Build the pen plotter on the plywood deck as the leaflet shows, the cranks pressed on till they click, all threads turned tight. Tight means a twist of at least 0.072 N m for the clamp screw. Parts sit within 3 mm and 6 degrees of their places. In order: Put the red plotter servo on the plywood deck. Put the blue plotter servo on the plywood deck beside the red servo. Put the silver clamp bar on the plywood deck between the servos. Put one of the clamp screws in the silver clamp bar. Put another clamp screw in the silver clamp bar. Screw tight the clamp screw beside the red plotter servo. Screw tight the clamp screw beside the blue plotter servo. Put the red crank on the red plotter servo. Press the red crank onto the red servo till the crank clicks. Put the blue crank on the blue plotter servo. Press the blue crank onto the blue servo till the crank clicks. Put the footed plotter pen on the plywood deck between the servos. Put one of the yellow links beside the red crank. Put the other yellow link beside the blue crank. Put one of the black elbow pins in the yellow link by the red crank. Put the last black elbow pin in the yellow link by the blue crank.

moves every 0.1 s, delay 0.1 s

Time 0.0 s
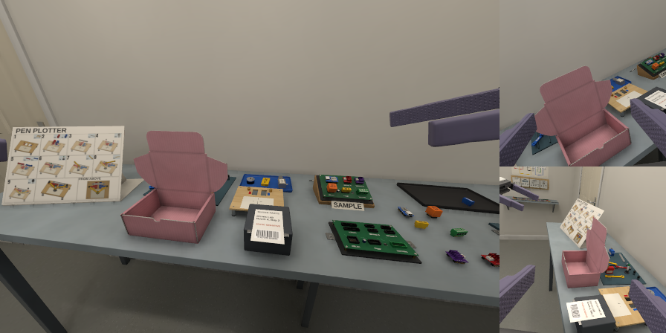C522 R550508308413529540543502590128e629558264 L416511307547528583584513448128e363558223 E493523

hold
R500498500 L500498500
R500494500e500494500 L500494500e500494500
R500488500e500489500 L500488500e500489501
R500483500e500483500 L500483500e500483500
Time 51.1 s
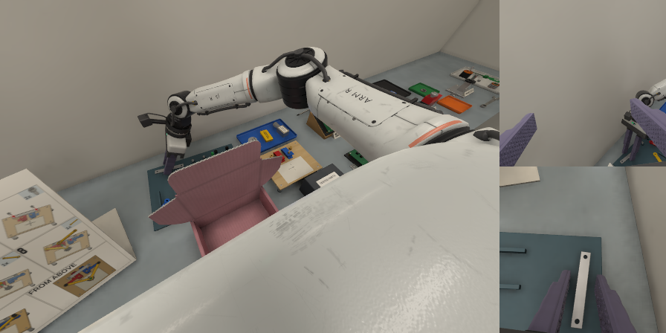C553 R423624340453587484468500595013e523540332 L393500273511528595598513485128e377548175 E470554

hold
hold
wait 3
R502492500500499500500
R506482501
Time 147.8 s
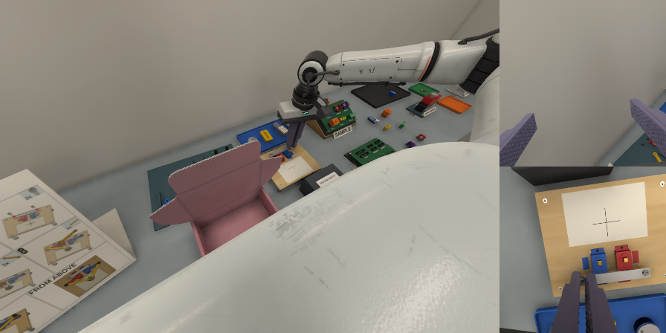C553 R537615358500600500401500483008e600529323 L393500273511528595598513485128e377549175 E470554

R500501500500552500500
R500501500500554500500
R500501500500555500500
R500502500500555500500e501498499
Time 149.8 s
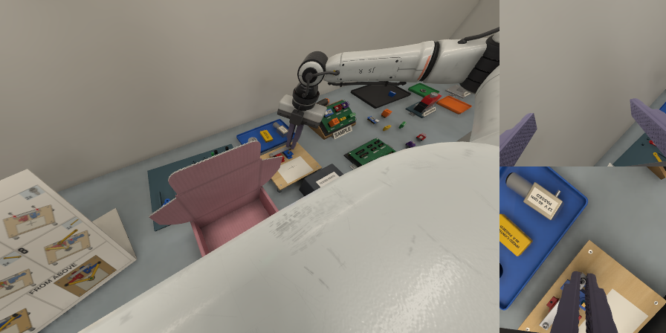C553 R537615359500600500566500425008e600528323 L393501273511528595598513485128e377549176 E470554

R500502500500532500500
R500502500500512500500
hold
hold
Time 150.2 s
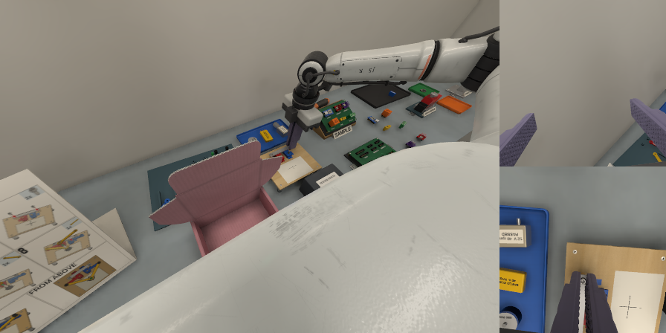C553 R536615358500600500542500409008e600529323 L393500273511528595598513485128e377549176 E470554

R500501500
R500500500500499500510
R500499500500499500507
hold
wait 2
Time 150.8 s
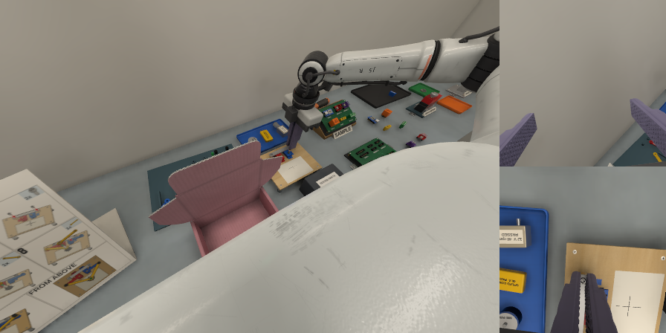C553 R536615358500600500542500409013e600529323 L393500273511528595598513485128e377548175 E470554

hold
R500499500
R498492500500499499500
R494483498500496499500
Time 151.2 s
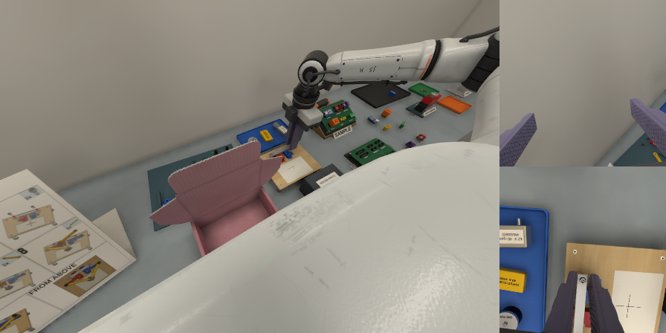C553 R536612358501600500544500410015e600528323 L393500273511528595598513485128e377549175 E470554

R482476496500488498504
R470473493500481496509
R461474492500476495500e466481518
R458477490500474495505e460480518
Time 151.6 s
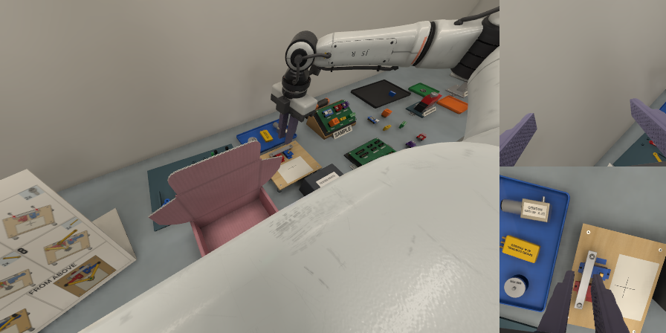C553 R525602356505600501565497424024e590522328 L393500273511528595598513485128e377548175 E470554

R457480491500473496500e458483516
R455484491501473496503e456487514
R453490491501473496500e452490512
R451495490501474497500e452491509
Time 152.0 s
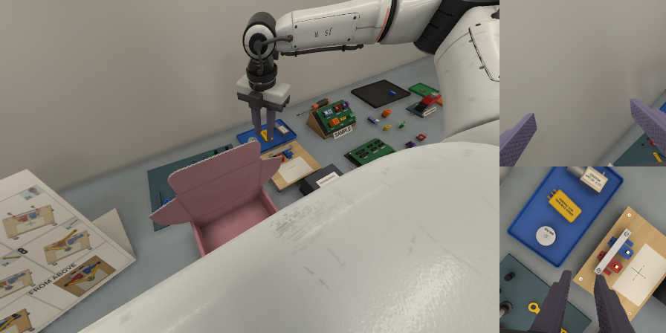C553 R505595352511599505589492456032e570516334 L393500273510528595598513485128e377548175 E470554

R451498489502476497500
R451500489502477498500
R451503489503477498500
R452507489504477498500
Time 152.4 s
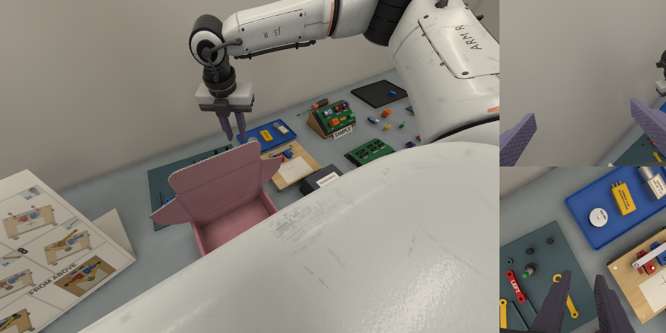C553 R484595347512598512599489490032e549515336 L393501273510528595598513485128e377549175 E470554

R454515490504477498500
R456522492504477499500
R460529493505478499500
R464531495505479500500
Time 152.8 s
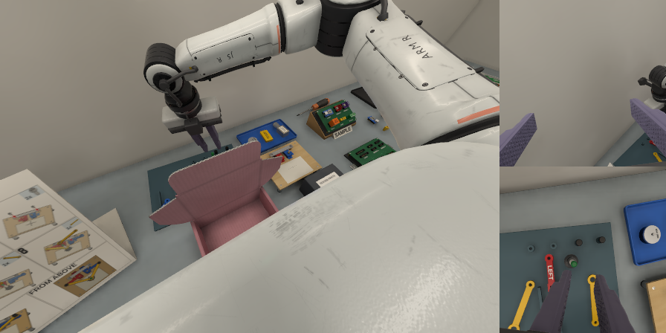C553 R463606343509597524595484527032e530519334 L393501273510528595598513485128e377549175 E470554

R472527497503483500500
R481519499502488500500
R491510500502494501500
R498503500501498501500
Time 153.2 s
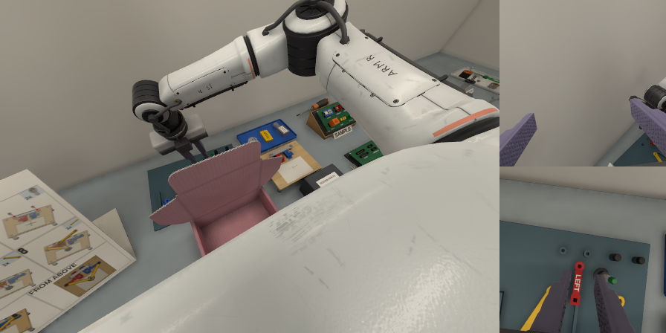C553 R456613342506596527590483540032e523524332 L393501273511528595598513485128e377549175 E470554

R500500501
hold
R500501500
R501508501
R502516503
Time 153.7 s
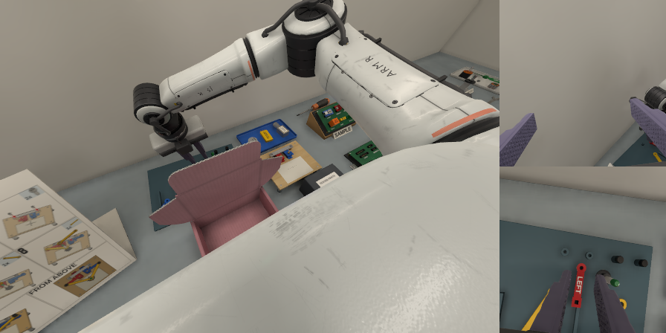C553 R455613342505596528590484541032e523525332 L393501273511528595598513485128e377549175 E470554

R501521505
R500521504499501499500
R500517502
R501512501500500500500
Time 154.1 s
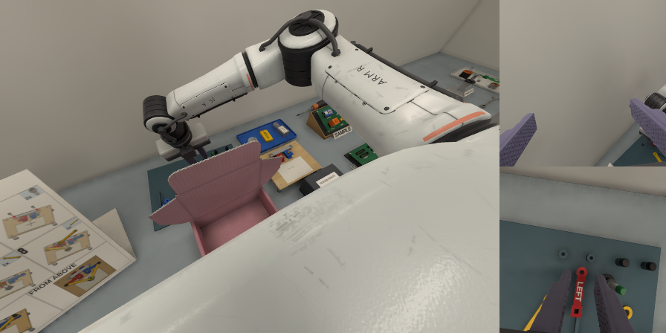C553 R456622344506596527590483540032e521530332 L393501273511528595598513485128e377549175 E470554

hold
R500501500
Re499495499
hold
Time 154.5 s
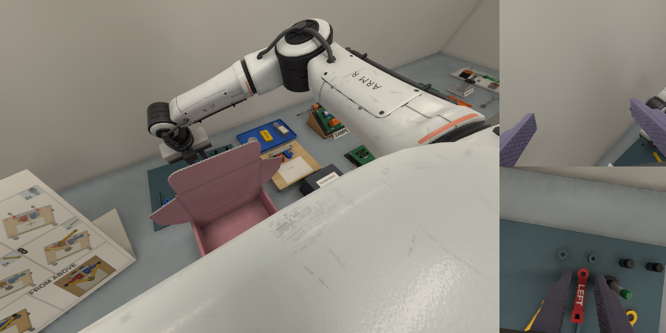C553 R456624344506596527590483540032e521530331 L393501273511528595598513485128e377549175 E470554

hold
R500500500500500500468
hold
hold
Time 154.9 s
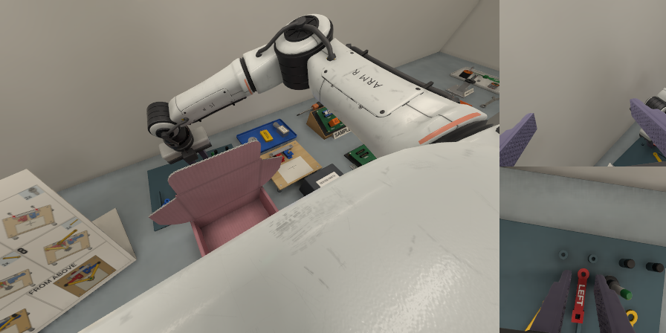C553 R456624344506596527590483540028e521530331 L393500273511528595598513485128e377548175 E470554

hold
hold
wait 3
R500491500500496500500
R499480499500491501500
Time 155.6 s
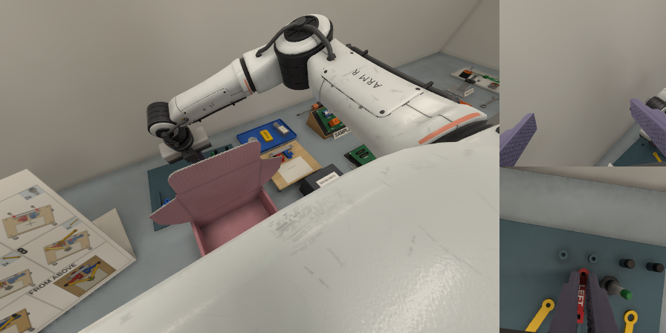C553 R456624344506596527590483541011e522529332 L393500273511528595598513485128e377548175 E470554

R498468497500483502500
R500460495500476503500
R509458494500472503500
R520461493499471503500
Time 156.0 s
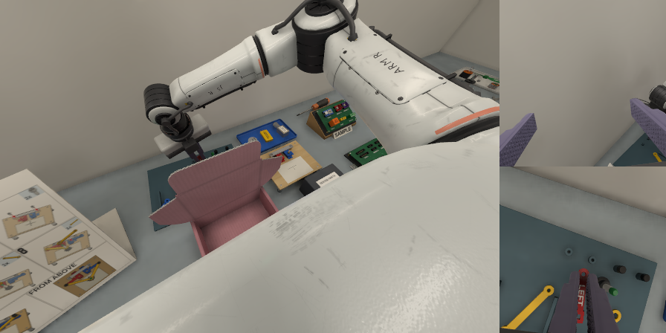C553 R457607342492596527571486569011e533519334 L393500273511528595598513485128e377549175 E470554

R533470496498471503500
R542480500498472503500
R548489502498472503500
R550494503497471502500
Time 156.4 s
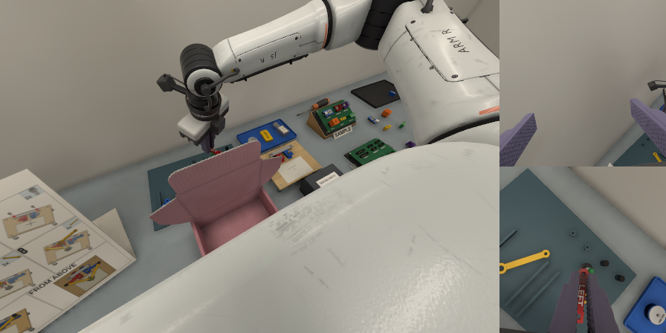C553 R474597341476595519536491593011e563517336 L393500273511528595598513485128e377549175 E470554

R550499503497471502500
R550504502497471502500
R550509501497471501500
R549513499497471501500
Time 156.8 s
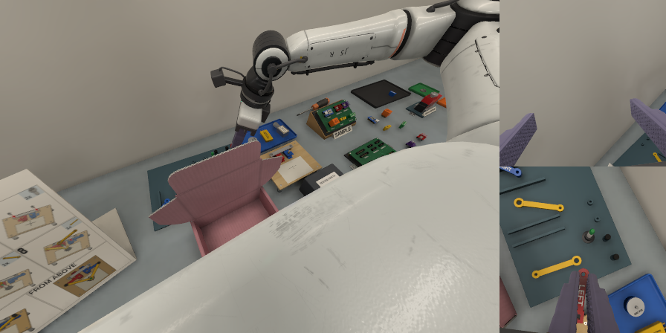C553 R495598342468595502494496600011e591525328 L393500273511528595598513485128e377549175 E470554

R547520498497471500500
R544524497497472500500
R533523497498478500500
R521519498498486499500e505503496
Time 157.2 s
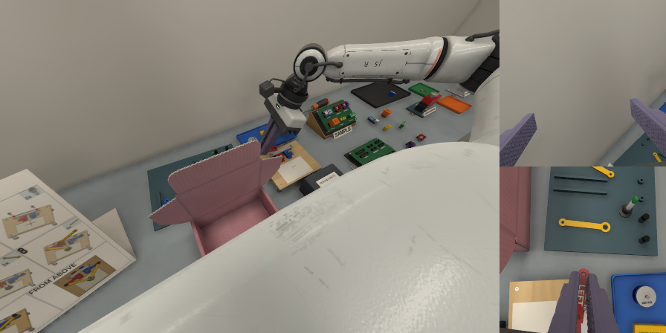C553 R512606341468594487459499591011e602531321 L393500273511528595598513485128e377548175 E470554

R510511499499493499500e500500500
Re500499500
R501501500
R500500500
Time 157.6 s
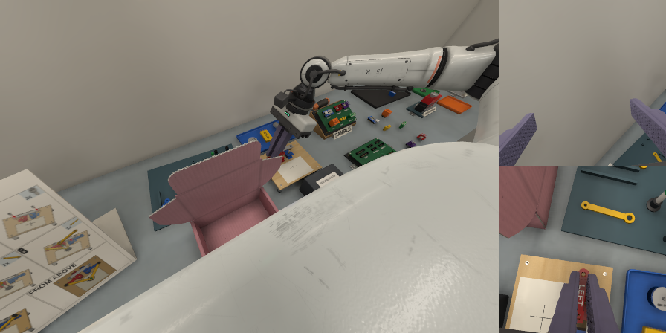C553 R516610341470594483451500587011e603531321 L393500273511528595598513485128e377549175 E470554

R500501500
R500505500
R500509500
R499510500
